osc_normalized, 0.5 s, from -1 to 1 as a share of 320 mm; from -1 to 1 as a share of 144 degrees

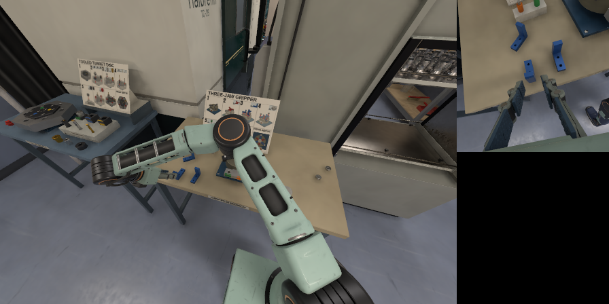R 294 533 95, 57 -5 -82, -7 -100 0, 36. Base. Head 17 47. Camera -4 159 660, 66 20 -73, 30 -95 0

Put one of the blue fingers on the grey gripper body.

[0.065, 0.016, -0.101, -0.002, 0.003, 0.005, 0.39, 0.000, 0.000, 0.000, 0.000, 0.000]
